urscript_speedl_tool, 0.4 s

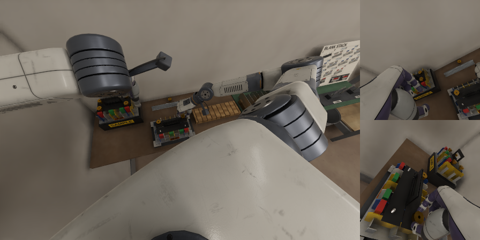R 18 626 373, -4 100 -1, -100 -4 -7, 10, tips 15 30 124, 15 65 125, 7 45 63, -10 43 56, -22 42 51. L -144 316 255, 0 100 0, 41 0 -91, 15, tips 15 -26 124, 15 -68 126, 7 -44 74, -10 -40 66, -22 -39 59. Base. Head -38 61. Camera 734, 0 87 49, 100 0 0

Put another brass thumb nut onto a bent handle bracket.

speedl(in_tool([-0.001, 0.000, 0.007, 0.00, 0.00, 0.00]), a=5) # right
rq_move(255) # right
set_thumb([0.000, 0.000, 0.000]) # right
set_index([0.000, 0.000, 0.000]) # right
set_middle([0.000, 0.000, 0.000]) # right
set_ring([0.000, 0.000, 0.000]) # right
set_little([0.000, 0.000, 0.000]) # right
speedl(in_tool([0.000, 0.000, 0.000, 0.00, 0.00, 0.00]), a=5) # left
rq_move(214) # left
set_thumb([0.000, 0.000, 0.000]) # left
set_index([0.000, 0.000, 0.000]) # left
set_middle([0.000, 0.000, 0.000]) # left
set_ring([0.000, 0.000, 0.000]) # left
set_little([0.000, 0.000, 0.000]) # left
set_base([0.000, 0.000, 0.000])
set_head([0.00, 0.00])
